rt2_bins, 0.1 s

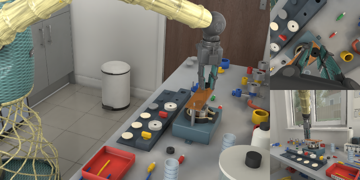R 932 -231 161, 0 0 -100, 99 11 0, 24. Camera 680 -1482 747, -1 90 -45, 100 2 1

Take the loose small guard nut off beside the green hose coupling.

0 128 128 128 128 128 171 216
